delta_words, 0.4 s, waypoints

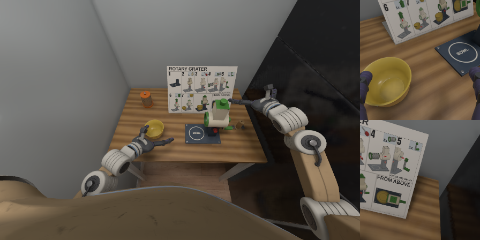R 341 401 436, -1 38 92, 98 -20 9, 126, tips 0 -101 126, 0 101 129. L -106 519 291, 42 51 75, 87 0 -49, 126, tips 0 75 146, 0 -74 147. Base. Camera 660, 0 81 58, 100 0 0

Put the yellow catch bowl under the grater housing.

R right 0t500500500i500501499 L left 69 down 36 away 1 tipnear 2 ccw 11 tipleft 1t500499501 B500500500
